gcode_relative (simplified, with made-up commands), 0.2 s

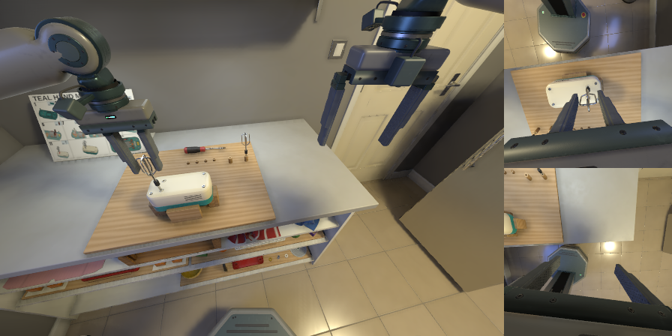R 452 -224 1193, 0 0 -100, 0 -100 0, 128. L 463 278 1098, 0 0 -100, -21 98 0, 45. Base. Camera 138 1 1401, 73 0 -69, 0 -100 0

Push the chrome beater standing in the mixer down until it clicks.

T2 G91 G1 X-0.8 Y0.4 Z11.7
